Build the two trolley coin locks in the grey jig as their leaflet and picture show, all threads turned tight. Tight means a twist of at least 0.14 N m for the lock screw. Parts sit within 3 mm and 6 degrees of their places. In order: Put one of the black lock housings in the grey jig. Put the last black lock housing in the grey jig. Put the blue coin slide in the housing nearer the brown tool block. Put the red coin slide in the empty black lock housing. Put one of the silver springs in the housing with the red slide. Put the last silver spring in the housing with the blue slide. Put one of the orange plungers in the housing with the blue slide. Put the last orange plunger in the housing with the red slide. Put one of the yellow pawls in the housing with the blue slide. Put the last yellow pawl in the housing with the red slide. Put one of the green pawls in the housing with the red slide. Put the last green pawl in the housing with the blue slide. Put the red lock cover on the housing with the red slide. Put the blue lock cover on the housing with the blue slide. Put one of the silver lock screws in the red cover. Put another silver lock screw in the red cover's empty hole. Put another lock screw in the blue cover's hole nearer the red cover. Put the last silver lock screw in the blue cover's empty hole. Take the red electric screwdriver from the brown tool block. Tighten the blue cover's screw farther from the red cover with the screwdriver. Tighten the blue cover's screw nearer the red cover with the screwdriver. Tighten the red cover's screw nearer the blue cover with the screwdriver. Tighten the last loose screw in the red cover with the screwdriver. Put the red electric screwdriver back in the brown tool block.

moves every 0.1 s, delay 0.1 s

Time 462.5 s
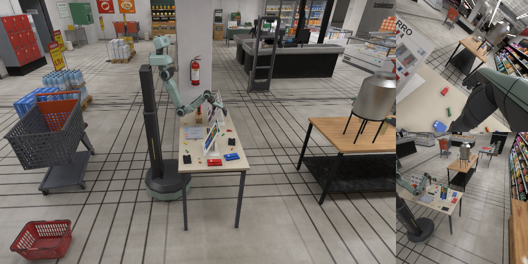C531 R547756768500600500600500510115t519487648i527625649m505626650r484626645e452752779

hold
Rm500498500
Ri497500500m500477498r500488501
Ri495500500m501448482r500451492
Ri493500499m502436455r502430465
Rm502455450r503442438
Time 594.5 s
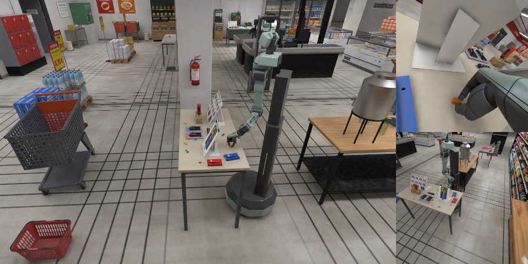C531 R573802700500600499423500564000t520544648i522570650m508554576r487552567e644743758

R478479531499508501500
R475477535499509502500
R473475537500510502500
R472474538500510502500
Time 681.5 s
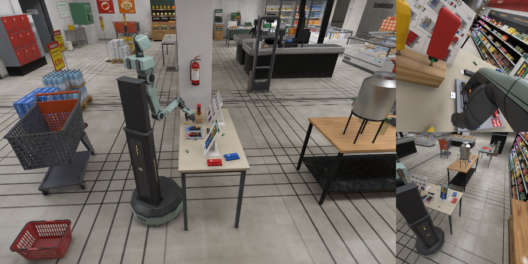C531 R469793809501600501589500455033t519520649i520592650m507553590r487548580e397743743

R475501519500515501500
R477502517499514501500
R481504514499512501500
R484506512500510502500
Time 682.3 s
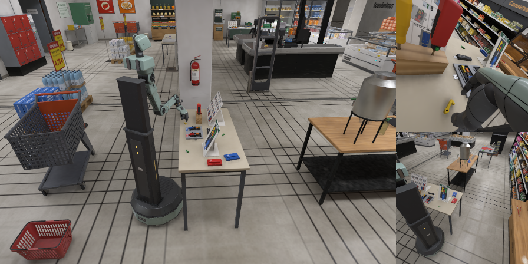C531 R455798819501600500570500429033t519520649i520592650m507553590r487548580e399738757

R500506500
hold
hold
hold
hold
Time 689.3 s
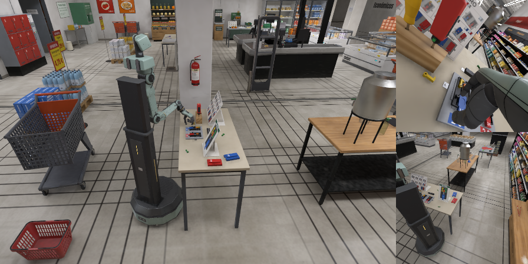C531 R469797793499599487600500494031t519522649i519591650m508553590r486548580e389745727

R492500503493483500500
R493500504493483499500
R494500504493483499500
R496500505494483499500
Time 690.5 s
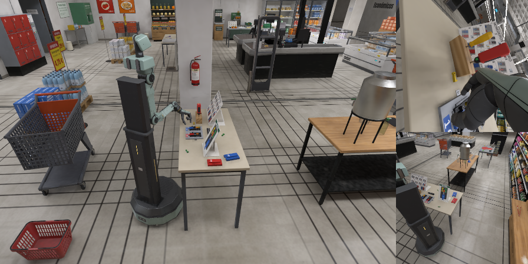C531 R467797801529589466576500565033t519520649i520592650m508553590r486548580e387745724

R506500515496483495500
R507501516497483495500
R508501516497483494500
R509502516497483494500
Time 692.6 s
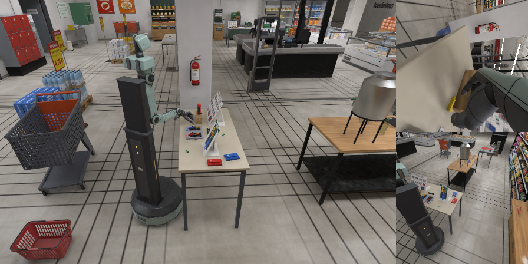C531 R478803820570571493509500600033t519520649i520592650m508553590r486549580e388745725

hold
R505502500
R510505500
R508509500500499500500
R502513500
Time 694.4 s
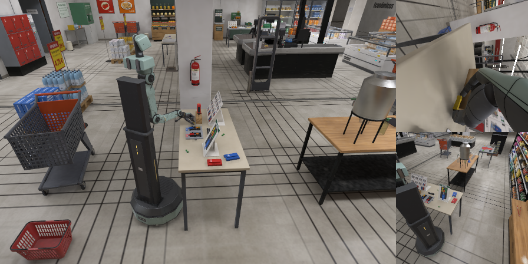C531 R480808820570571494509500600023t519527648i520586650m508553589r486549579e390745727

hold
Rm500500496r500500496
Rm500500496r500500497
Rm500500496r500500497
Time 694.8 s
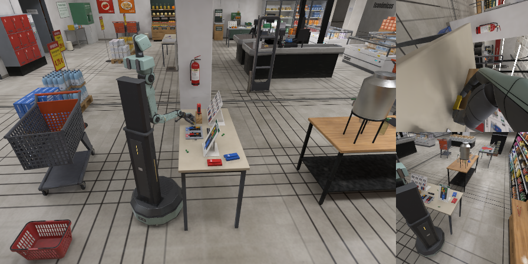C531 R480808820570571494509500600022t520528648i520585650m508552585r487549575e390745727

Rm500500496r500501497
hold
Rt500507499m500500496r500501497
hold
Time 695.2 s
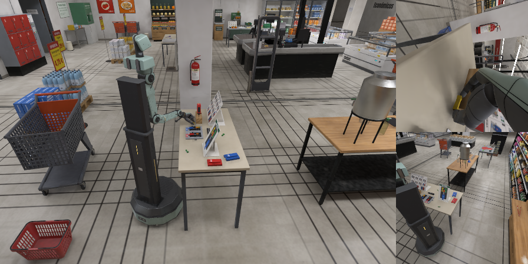C531 R480808820570571494509500600022t520528648i520585650m508552580r486550571e390745727

R500499500m500501497r500501497
R500498500
R500496500
R500495499500499500500m500501499r500501499
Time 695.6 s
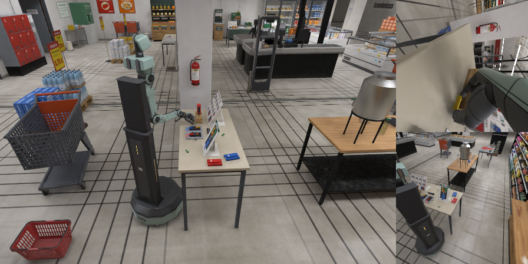C531 R480808820570571494509500600022t519527648i520585650m508553577r486551568e390745727

R499494499500497500500
R497495499500495500500
R496497498500492500500
R494499497500489500500
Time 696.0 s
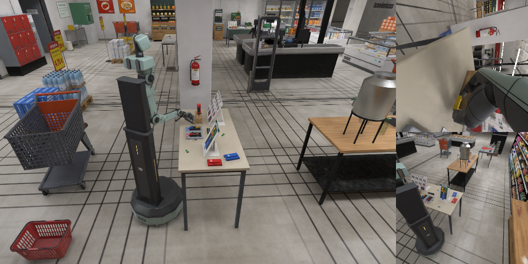C531 R479806820571571498503500600023t519527648i520585650m508554576r486551567e389745726

R493499498500487500500
R492500497500486500500
R492500497500485500500
R492499497500485500500
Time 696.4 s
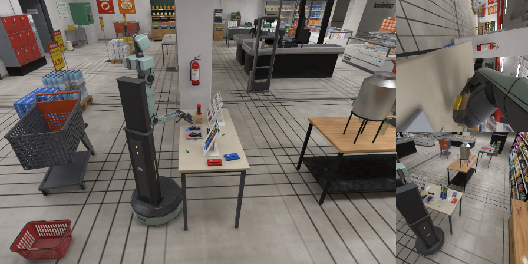C531 R476805819570571512482500598023t519527648i520585650m508554576r486551567e386745723

R491500497500484500500
R490501497500483500500
R490500497500483501500
R491500497500483501500
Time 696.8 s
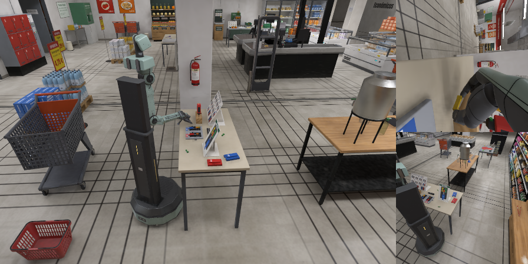C531 R472805819565570529459500591023t519527648i520585650m508554576r486552567e386745722

R493501497500484500500
R494501497500486500500
R495501498500489500500
R495503499499491501500
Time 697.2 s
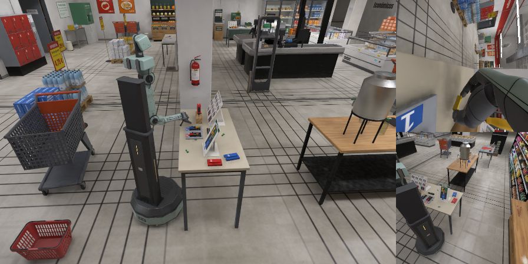C531 R468805818556570545438500578023t519527648i520585650m508554576r486551567e388745724

R496505499499492501500
R499505499500493500500
R500505499500496500500
R500506500i501494499
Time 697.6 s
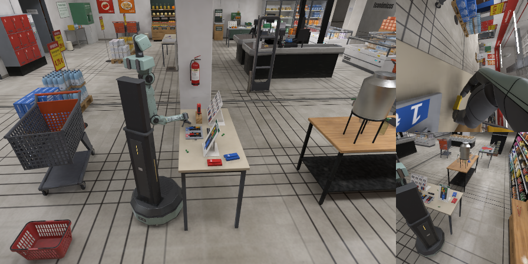C531 R467807818551570550430500572023t519527648i520585650m508554576r486551567e390745725

R500505500t500503500i500497500
Rt500499500i500501500
hold
Rt500499500
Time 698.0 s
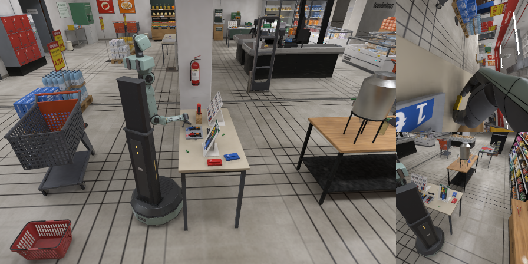C531 R467808818551570550430500572024t519526649i520586650m508554576r486551567e391745725

Rt500499500i500501500
Rt500498500i500502500
Rt500495500i500505500m500499502r500499502
Rm500499507r500498506
Ri500503500m500498509r500497508
Rm500499508r500498508
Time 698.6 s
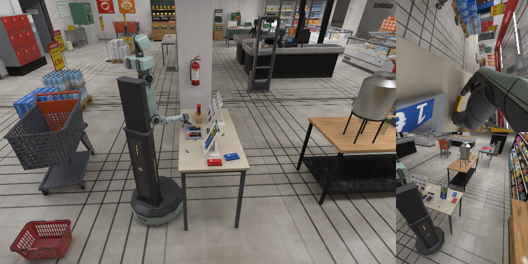C531 R467809818551571549430500572031t519522649i520591650m508553579r486550570e391745725

Ri500501500m500500506r500499506
Rm500501504
hold
Rr500500501
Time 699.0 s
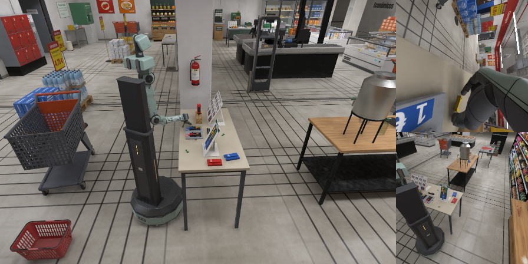C531 R467809818551571549430500572032t519521649i520592650m508552588r487548579e391745725

hold
R500498500m500500501
R500496500
R500493500
R499490500
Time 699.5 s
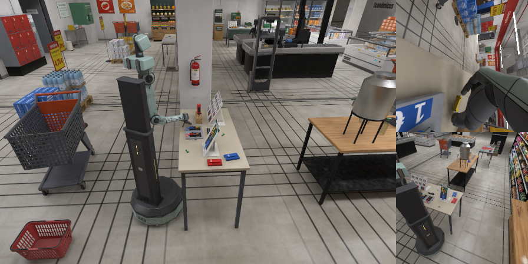C531 R467807818551571549430500572032t519521649i520592650m508553590r487548580e391745725

R500491500500502500500
R500496501499505501500
R500498501499508502500
R499498502498510502500
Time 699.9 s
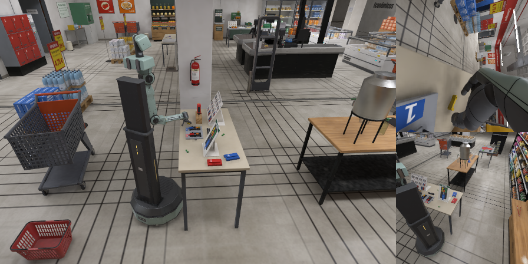C531 R467804818552572546434500575032t519521649i520592650m508553590r487548580e389745724

R499499502498513502500
R499499502498516503500
R499498502498517504500
R499497502498518504500
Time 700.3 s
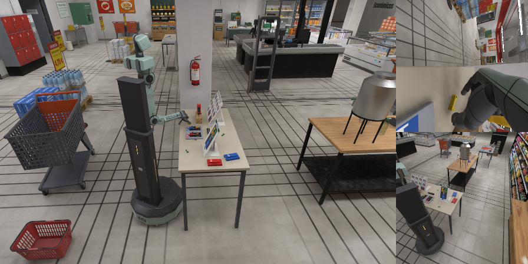C531 R467804818557576532452500588032t519521649i520592650m508553590r487548580e385745722

R499497502499518504500
R500498502499518504500
R500497502499518504500
R500497503500518504500
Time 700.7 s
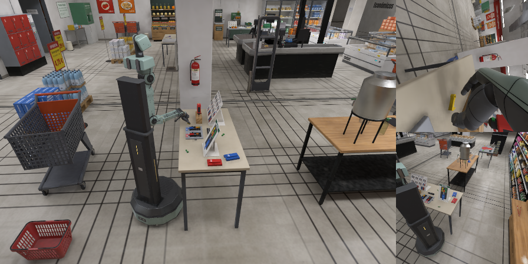C531 R467803818559579516475500597032t519521649i520592650m508553590r487548580e384745721

R500498503500518504500
R500498502500518505500
R500498501500519505500
R501498501500519504500
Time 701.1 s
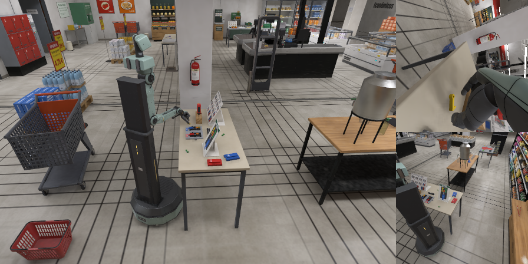C531 R466803819555583499502500600032t519521649i520592650m508553590r487548580e385745722

R501498502501518504500
R501498502501518504500
R501498501501518505500
R501498501502518505500
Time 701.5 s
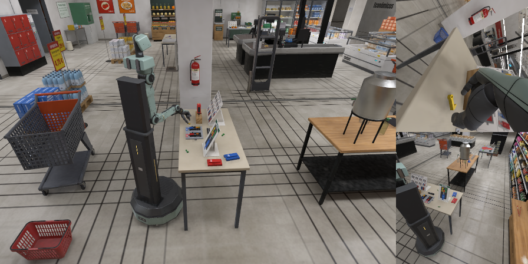C531 R467802819547587485530500595032t519521649i520592650m508553590r487548580e387745725

R501498502502518504500
R501498501502518503500
R501498501502518503500
R501498500503518504500
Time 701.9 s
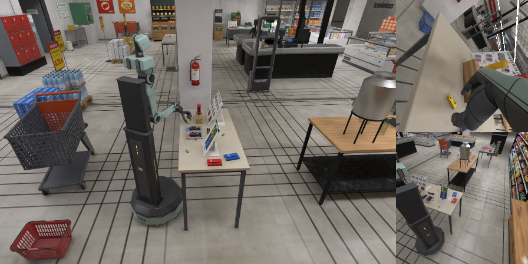C531 R467801819535591476558499581032t519521649i520592650m508553590r487548580e391745731

R501498500503518504500
R501498501503518503500
R501498501503518503500
R502498500503518503500
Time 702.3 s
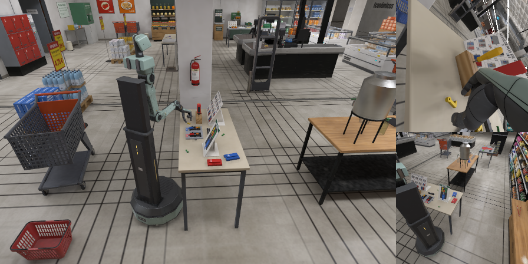C531 R467800819522594472579500562032t519521649i520592650m508553590r487548580e393744737

R501498500503518502500
R501498500504518502500
R501498499504518502500
R501498499504518501500
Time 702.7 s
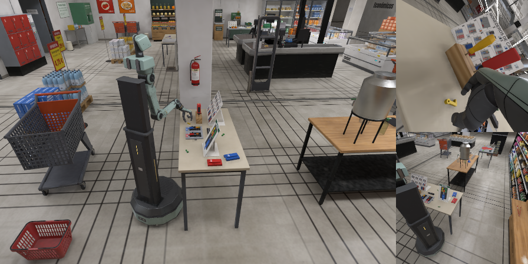C531 R467800819512596473591500541032t519521649i520592650m508553590r487548580e395743741

R500499499504518501500
R501498499504518501500
R501498499504518501500
R500498499504518501500
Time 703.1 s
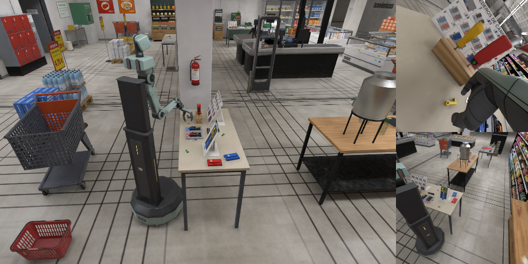C531 R467799818502598478599500510032t519521649i520592650m508553590r487548580e398742746

R500498499504518500500
R500499498504518500500
R500499498504518499500
R500499498503518499500
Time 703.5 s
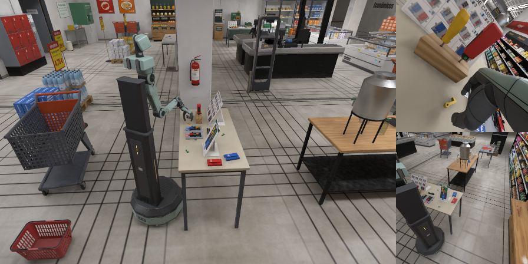C531 R466799818498599485599500486032t519521649i520592650m508553590r487548580e399741750

R499500498504517499500
R499500499504517499500
R499500498503517499500
R499499498503517498500
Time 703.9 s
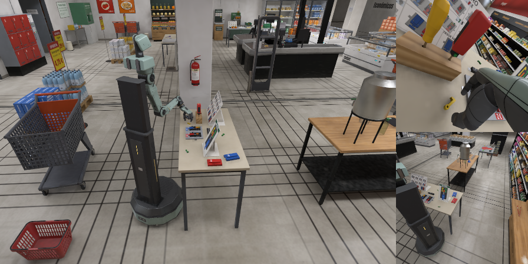C531 R466799817496600493590500456032t519521649i520592650m508553590r487548580e401739754

R499500498503515498500
R499500499503513498500
R499500499502511498500
R499499499501510499500
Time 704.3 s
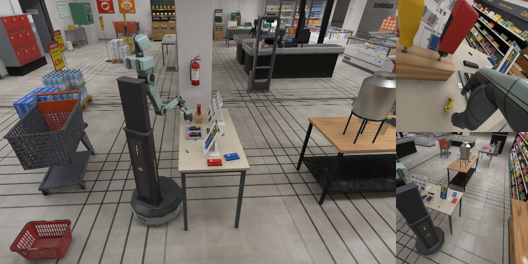C531 R466799817499600498578500437032t519521649i520592650m508553590r487548580e402738757

R499500500501508499500
R499502500501506499500
R499504499501504500500
R500505500
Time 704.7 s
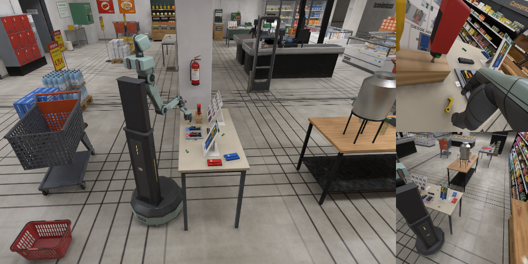C531 R465799817500600500570500429032t519521649i520592650m508553590r487548580e403737758

R500504500
hold
hold
hold
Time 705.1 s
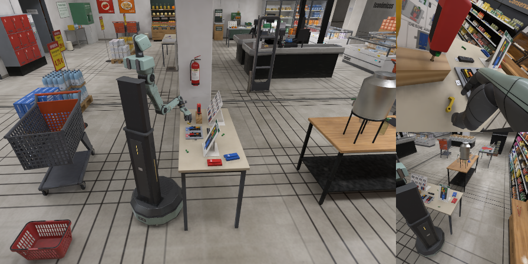C531 R465800817500600501570501428032t519521649i520592650m508553590r487548580e403737758

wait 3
R504501503
R507503505
R506509505
R504514503
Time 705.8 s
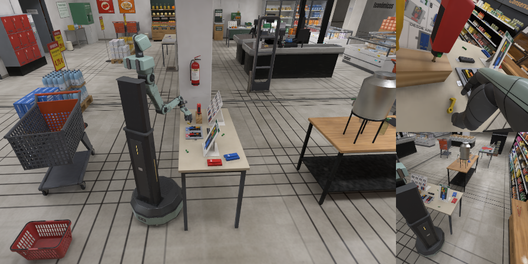C531 R467801818500600500570500428032t519521649i520592650m508553590r487548580e404736760

R502514501
R500512500500501499500
R499508500
R500505500500500500500
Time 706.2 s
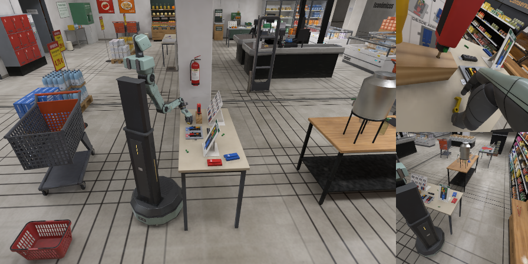C531 R468807818500600500569500428032t519521649i520592650m508553590r487548580e405735762

hold
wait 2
Rt501503500i500497500
Rt501505500i500496500
Ri500496500
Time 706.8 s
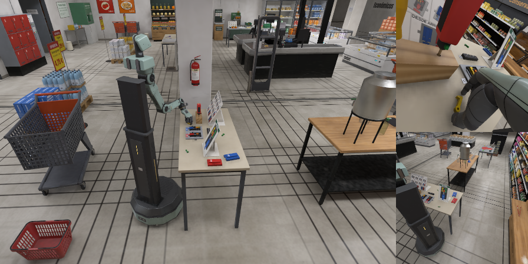C531 R468808818500600500569500428032t519521649i520592650m508553590r487548580e405735762

Rt500504500i500496500
Rt500504500i500496500
Ri500496500
Rt500504500i500496500
Rt500502500i500498500
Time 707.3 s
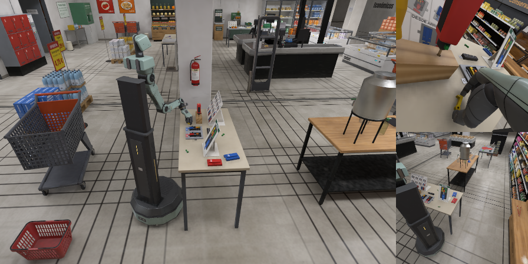C531 R468808818500600500569500428023t520527649i520587650m508553590r487548580e405735762

Rt500505499i501494499m500500497r500501497
Rt500506499i501493499m500499496r500500496
Rt500508499i501491499
Rm500500496r500500497
Rm500500496r500500497
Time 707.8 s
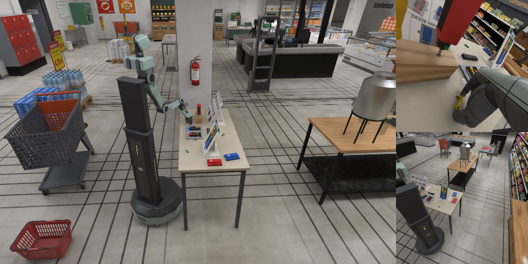C531 R468808818500600500569500428021t520528649i520585650m508552586r487548576e405735762

Rm500500496r500500497
Rt500505499i500495499m500500496r500501497
Rt500504499i500496499
Rm500501499
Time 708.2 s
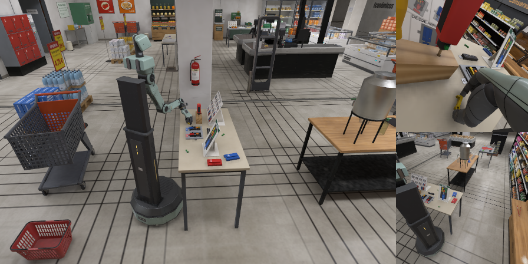C531 R468808818500600500569500428021t520528649i519585650m508552581r487549572e405735762

Rm500501501r500501500
R500499500r500500501
R500498500
R500496500
R500493500500499500500m500499501r500500501
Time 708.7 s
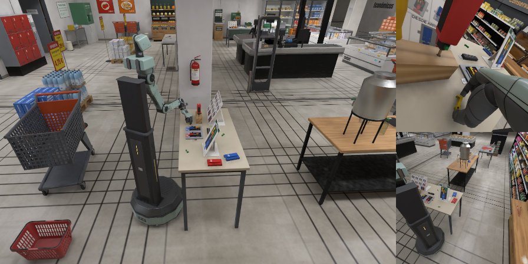C531 R468808818500600500569500428023t520528649i519586650m508553581r486550572e405735762

R501488498500496500500
R503484493500493500500
R506482485500491500500
R511483476500489500500
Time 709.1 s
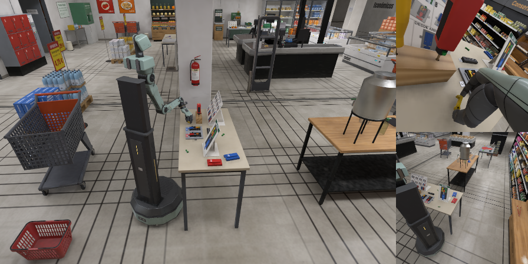C531 R468803817500600500573500432022t520528649i519586650m508552582r486550573e404737758

R516487466500486500500t501506499i501494499m500501499r500500499
R519492458500484500500m500501498r500501498
R520496454500483499500t501507499i501493499m500501497r500501497
R521499452500482499500t500508499i501492499m500500497r500501497
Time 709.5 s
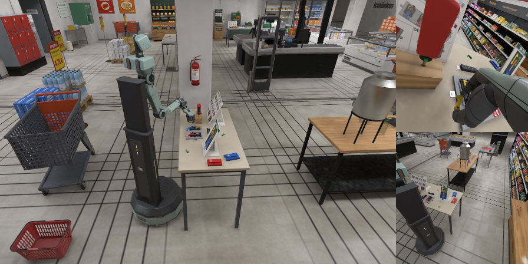C531 R476797801499600500588501452022t520528649i520585650m508553580r486550571e398743739

R521500452500482499500m500500497
R521501454500482499500r500501498
R520501457500483499500m500501498
R518500460500485499500
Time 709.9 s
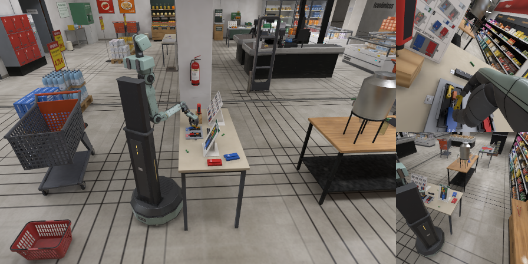C531 R484796783499600500597501475022t520528649i520585650m509553577r486551569e391745727

R516500464500487499500
R514500469500489499500
R512500473500490499500
R510501478499492499500
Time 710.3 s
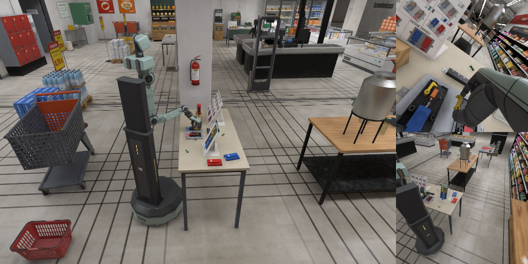C531 R492796765499600501600501497022t520528649i520585650m508554576r486552568e386745722

R507503484499494499500
R504505490500496499500
R502507495
R500506499
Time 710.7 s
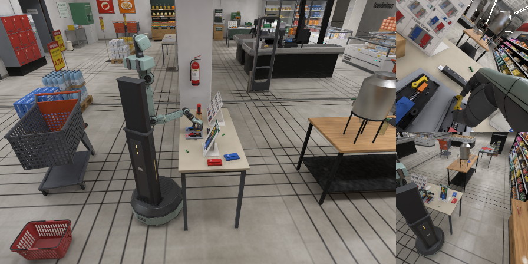C531 R495798759500600500600500506022t520528649i520585650m508554576r486552568e385745722

Rt500507499i501493499
Rt500504499i500496499m500499502r500499501
Rm500499504r500499502
Rm500499504r500499503
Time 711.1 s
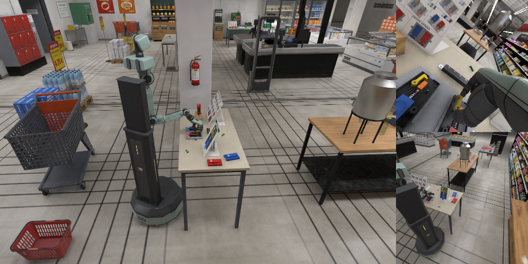C531 R495799759500600500600500506022t520528649i520585650m509554576r486551568e385745722

Rm500500503r500499503
hold
hold
R500501500500499500500m500499501r500500501
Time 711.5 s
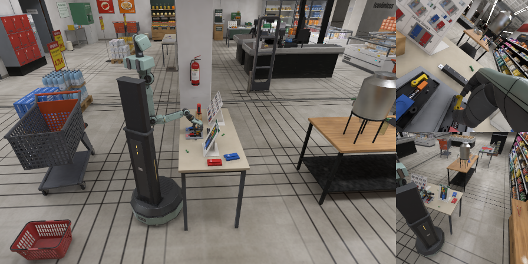C531 R495799759500600500600500506022t520528649i520586650m508553581r486550572e385745722

R500502499500497500500
R500503499
R500503500
R500504500
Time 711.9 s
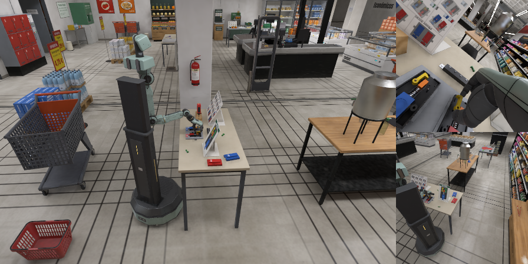C531 R495800758500600500600500508022t520528649i520586650m509552582r486550573e385745721

R500504500
R500504500
R500503500
R500503500
